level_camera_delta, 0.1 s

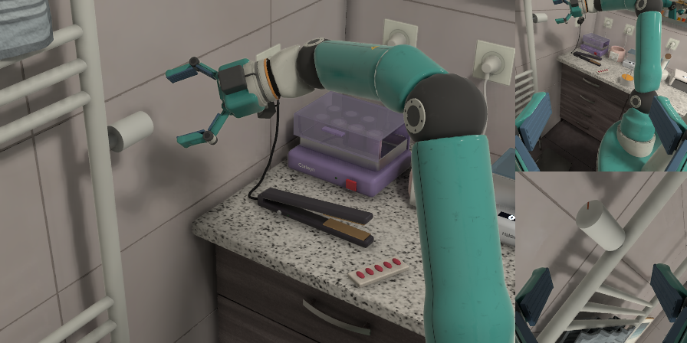R -129 548 1139, -94 34 6, 19 65 -74, 96. L -22 487 435, 19 11 98, 97 -16 -17, 96. Camera 1776, 0 50 87, 100 0 0

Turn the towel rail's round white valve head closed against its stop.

R495503511513484488500 L500500500
